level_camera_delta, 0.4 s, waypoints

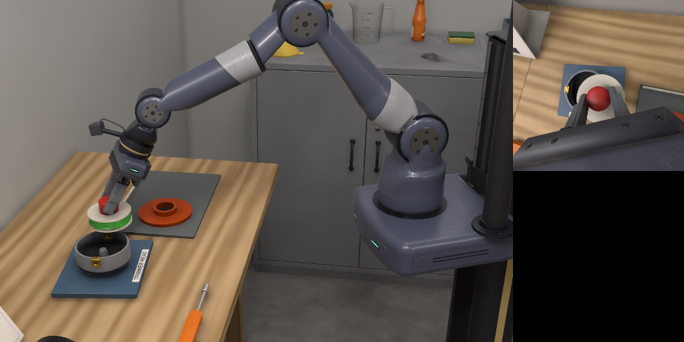R -317 726 1315, -47 87 -15, -31 -1 95, 38. Base. Camera 864, -1 45 89, 100 2 0

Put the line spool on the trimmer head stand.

R487518458500494501490 B500500500
